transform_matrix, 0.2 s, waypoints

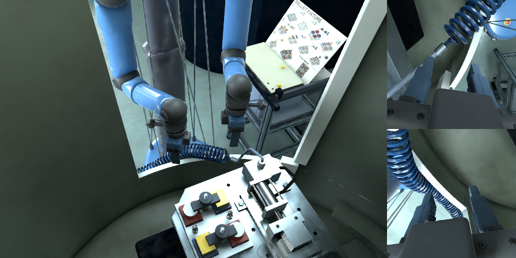R 338 -171 371, 0 0 -100, 79 -61 0, 52. L 391 21 406, 8 -4 -100, -89 44 -9, 52. Base. Camera 898 -410 1252, -56 30 -78, 48 88 0
right matrix: 0.608 0.794 -0.005 0.338 0.794 -0.608 -0.001 -0.171 -0.004 -0.003 -1.000 0.371; gripper: 0.052
left matrix: -0.443 -0.893 0.083 0.391 -0.897 0.441 -0.044 0.021 0.003 -0.093 -0.996 0.406; gripper: 0.052
base: 0.000 0.000 0.000

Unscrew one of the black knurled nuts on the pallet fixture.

left matrix: -0.570 -0.810 0.138 0.412 -0.821 0.564 -0.086 -0.019 -0.008 -0.162 -0.987 0.433
